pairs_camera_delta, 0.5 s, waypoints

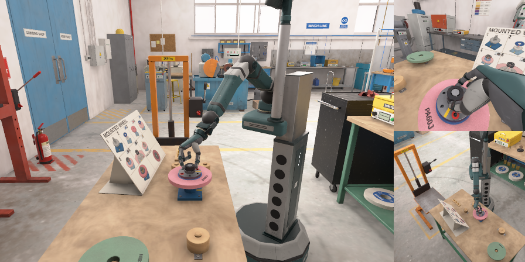R -28 143 1014, 10 94 -32, -99 6 -14, 21, tips 14 23 124, 22 72 126, 7 45 62. Base. Camera 572, 0 -95 -31

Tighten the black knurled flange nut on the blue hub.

position x=+0 y=-3 z=-1 rotation rx=-0.3 ry=-0.3 rz=+0.6 grip=+6 thumb thumb_x=+0 thumb_y=-5 thumb_z=+0 index index_x=+0 index_y=+5 index_z=+0 middle middle_x=+0 middle_y=+0 middle_z=+0 | base forward=+0 left=+0 turn_left=+0.0
